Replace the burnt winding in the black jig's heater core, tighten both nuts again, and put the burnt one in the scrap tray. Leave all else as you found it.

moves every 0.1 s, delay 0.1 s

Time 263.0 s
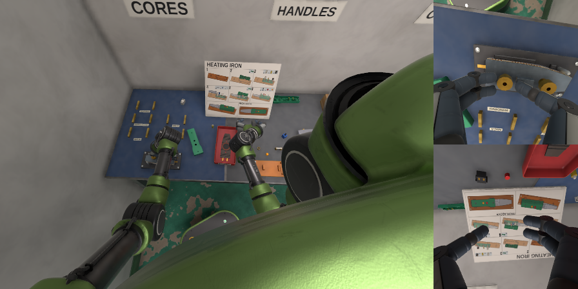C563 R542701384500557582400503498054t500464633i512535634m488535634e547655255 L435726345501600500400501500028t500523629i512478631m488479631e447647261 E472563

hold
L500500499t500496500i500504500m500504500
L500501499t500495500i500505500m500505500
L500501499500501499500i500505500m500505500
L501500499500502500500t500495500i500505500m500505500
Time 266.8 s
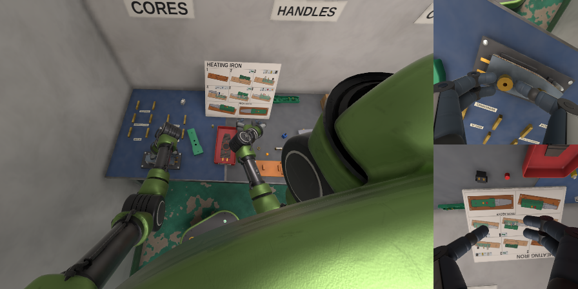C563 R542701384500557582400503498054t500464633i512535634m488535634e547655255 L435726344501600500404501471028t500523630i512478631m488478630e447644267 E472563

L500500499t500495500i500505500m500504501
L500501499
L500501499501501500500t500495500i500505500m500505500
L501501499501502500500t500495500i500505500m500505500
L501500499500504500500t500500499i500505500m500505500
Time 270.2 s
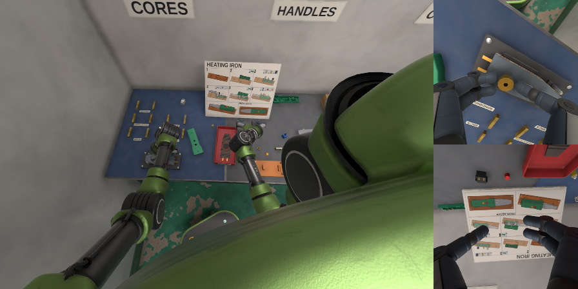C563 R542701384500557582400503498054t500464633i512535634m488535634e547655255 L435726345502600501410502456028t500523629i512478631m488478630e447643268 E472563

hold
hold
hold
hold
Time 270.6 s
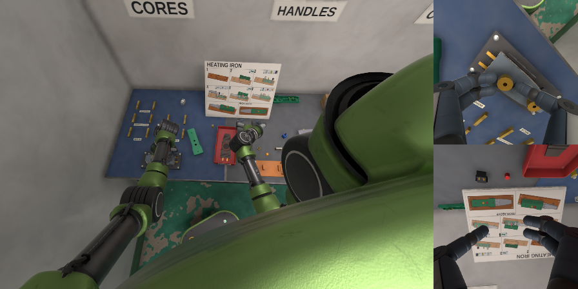C563 R542701384500557582400503498054t500464633i512535634m488535634e547655255 L435726344501600501417502444028t500523629i512478631m488478630e447641272 E472563

L500501499t500496500i500505500m500505500
L500502499
L500502499501501500500t500496500i500505500
L501500499501502500500t500496500i500505500m500505500
L501500499500504500500t500501500i500505500m500505500
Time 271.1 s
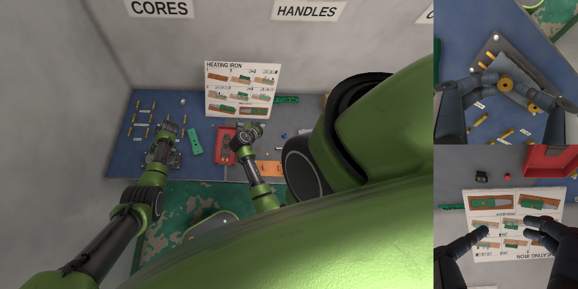C563 R542701384500557582400503498054t500464633i512535634m488535634e547655255 L435726344502600501417502444020t500519629i512482631m488482630e447641273 E472563

L501499500500509500500i500501500
L501500500500523500500t500499500m500499500
L501500499500534500500t500492496i500504497m500502498
Lt500486493i500508496m500507496
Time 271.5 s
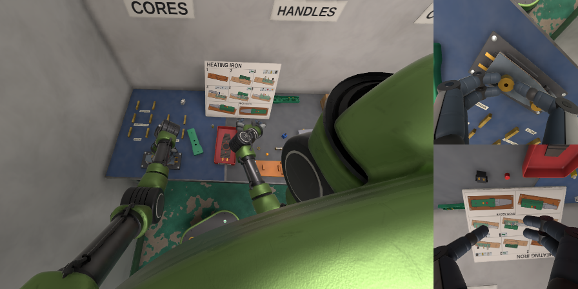C563 R542701384500557582400503498054t500464633i512535634m488535634e547655255 L435727345502600501411502454019t500520630i512484631m488486631e447642271 E472563

L500499499501512501500t500484490i500511494m500510494
L500498499501514500500m500510495
L500498499501526500500t500486492i500511495
L500498499500536500500
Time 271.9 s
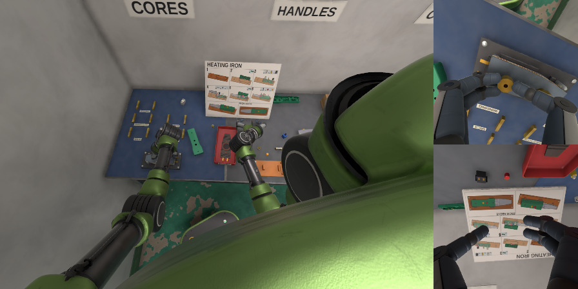C563 R542700384500557582400503498054t500464633i512535634m488535634e547655255 L435727345502600500403502477015t500517628i512485630m488486630e448645266 E472563

L500498499500536501500
L500498499500531501500
L500499499501524501500
L500499499501515501500
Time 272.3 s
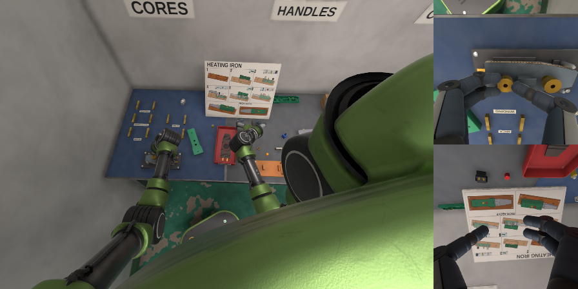C563 R542700384500557582400503498054t500464633i512535634m488535634e547655255 L435727345502600499402502517015t500517628i512484630m488486630e447649258 E472563

hold
hold
hold
hold
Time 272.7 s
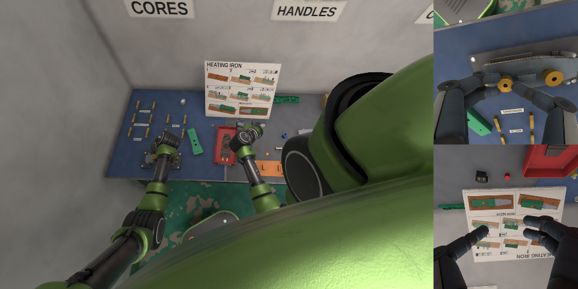C563 R542701384500557582400503498054t500464633i512535634m488535634e547655255 L435727345502600500405502530015t500517628i512484631m488486630e447650256 E472563

L500498499t500493496i500506497m500506497
L500497499500499500500t500501500i500501500m500501500
L499497499500496500500t500502500i500499500m500499500
L499497499500491500500t500503500i500497500m500497500
L499498499500477500500t500503500i500496500m500495500
L500499499500462500500t500503500i500496500
L500499499500447500500i500496500m500495500
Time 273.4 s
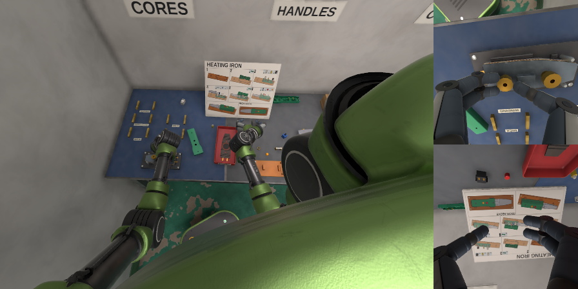C563 R542701384500557582400503498054t500464633i512535634m488535634e547655256 L435726345502600500402502520021t500520629i512482631m488483631e447649257 E472563

L499499499500437500500
L499499499499432501500
L499499498499434501500t500501501
L500498498499453501500
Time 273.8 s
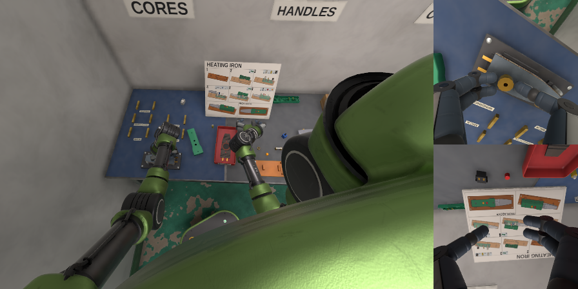C563 R542701384500557582400503498054t500464633i512535634m488535634e547655255 L435726345502600502411503454027t500522629i512478631m488479631e447642270 E472563

hold
hold
hold
hold
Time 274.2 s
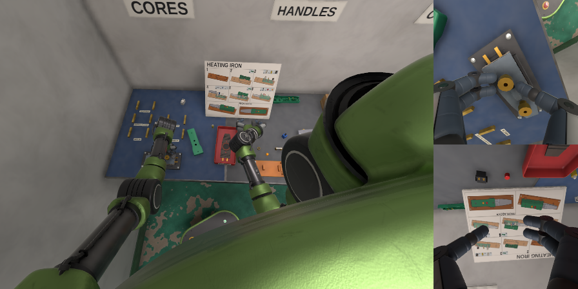C563 R542701384500557582400503498054t500464633i512535634m488535634e547655255 L435726344501600501437501422028t500523630i512478631m488478631e446637277 E472563

hold
L500500499t500495500i500505500m500505500
L500501499
L500501499500501499500t500495500i500505500m500505500
L500500500500502499500t500500499i500505500m500505500
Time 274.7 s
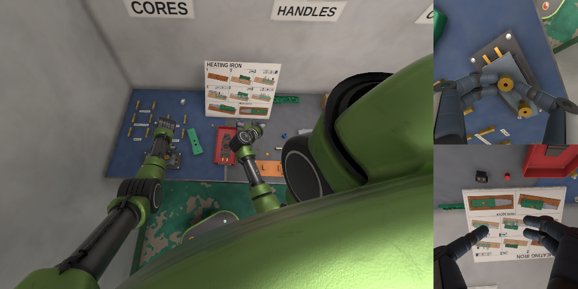C563 R542701384500557582400503498054t500464633i512535634m488535634e547655255 L435726344501600501437501422022t500520630i512481631m488481631e445637277 E472563

L500500500500504500500t500501500i500505500m500505500
L501500500500509500500i500505500m500505500
L501500499500523500500i500501500m500501500
L500500499500534500500t500493496i500504497m500503498
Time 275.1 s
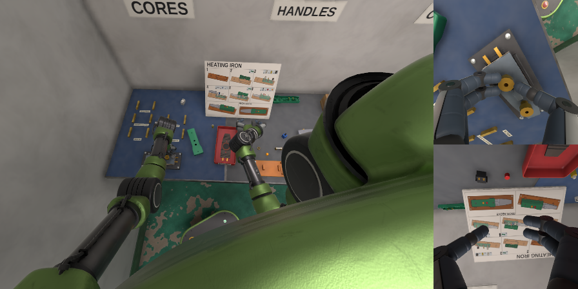C563 R542701384500557582400503498054t500464633i512535634m488535634e547655255 L435726345501600501434501425018t500521630i512485631m488486631e446637278 E472563

L500499498501526500500t500487492i500507495m500506496
L500499498501512500500t500483490i500511494m500509495
L500499498500514500500t500487493i500510495m500508496
L500499499500526500500t500487493i500511494m500509495
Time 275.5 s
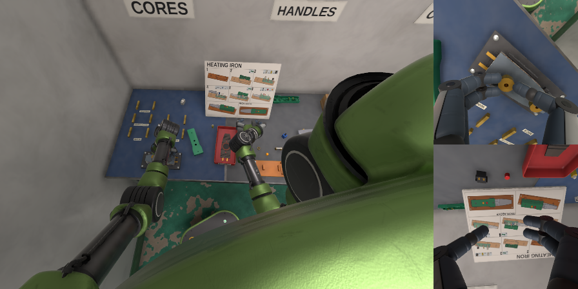C563 R542701384500557582400503498054t500464633i512535634m488535634e547655255 L435727345502600501415502447016t500519628i512485631m488487630e447641272 E472563

L500499499500535501500i500512493
L500499498501536501500t500488494i500511494m500508495
L500499498501531501500t500487493i500512493m500509494
L500499498500525501500
